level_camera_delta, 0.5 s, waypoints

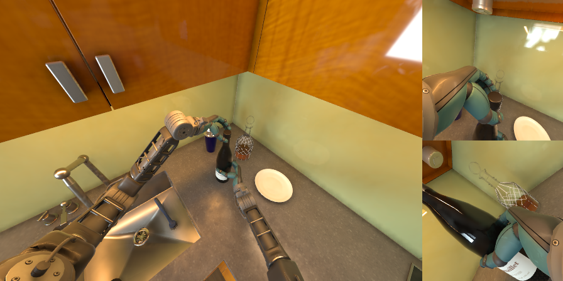R 62 618 448, -81 0 59, 59 -1 81, 79, tips 15 4 124, 20 103 125, 4 93 126, -13 95 122. L 64 396 444, 71 71 -6, -20 12 -97, 52, tips 15 -13 124, 24 -80 126, 6 -80 125, -10 -40 66. Base. Camera 740, 0 70 71, 100 0 0

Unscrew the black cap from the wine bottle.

R499500500499501500485t503547490i499479504m500487499r500496500 L500498502504532506498t500499500i500501500m500500500r500500500 B499500500
